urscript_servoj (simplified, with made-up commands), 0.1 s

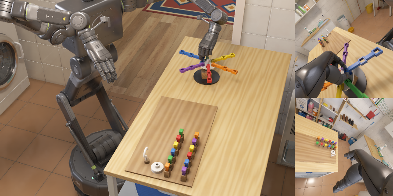R joints -14 135 31 114 106 -55 49, 432 -256 378, 0 0 -100, 100 0 0, 96, tips 15 -12 123, 21 106 124, 4 106 125, -13 107 122, -28 104 102. L joints 85 79 -95 88 129 -69 -77, 393 397 120, -4 -5 -100, -23 97 -4, 4, tips 17 -33 123, 17 -59 125, 6 -45 63, -10 -43 56, -22 -42 51. Torso joints 376. Base. Camera 1574 -1040 1352, -58 51 -63, 68 73 -3
right: servoj([-0.2385, 2.3495, 0.5356, 1.9941, 1.8530, -0.9539, 0.8635])
right: rq_move(0)
right: set_thumb([0.015, -0.012, 0.123])
right: set_index([0.021, 0.106, 0.124])
right: set_middle([0.004, 0.106, 0.125])
right: set_ring([-0.013, 0.107, 0.122])
right: set_little([-0.028, 0.104, 0.102])
left: servoj([1.4782, 1.3725, -1.6661, 1.5356, 2.2520, -1.2101, -1.3500])
left: rq_move(245)
left: set_thumb([0.017, -0.033, 0.123])
left: set_index([0.017, -0.059, 0.125])
left: set_middle([0.006, -0.045, 0.063])
left: set_ring([-0.010, -0.043, 0.056])
left: set_little([-0.022, -0.042, 0.051])
set_torso([0.376])
set_base([0.000, 0.000, 0.0000])

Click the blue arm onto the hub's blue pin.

left: servoj([1.4604, 1.3712, -1.6705, 1.5352, 2.2536, -1.1924, -1.3632])
left: rq_move(255)
left: set_thumb([0.019, -0.049, 0.118])
left: set_index([0.019, -0.043, 0.119])
